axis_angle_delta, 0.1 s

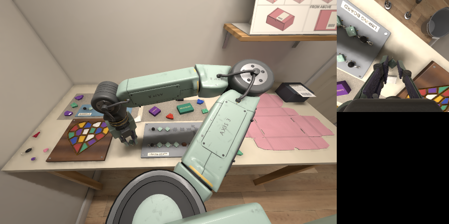R 502 99 830, 0 0 -100, -42 91 0, 22. Base. Head -11 49. Camera 233 -15 1289, 65 -13 -75, -20 -98 0

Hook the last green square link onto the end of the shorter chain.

position: 0.4 -2.2 1.0; rotation: 0.00 0.00 -1.00 13.2; gripper: 1.9
base: 0.0 0.0 0.0
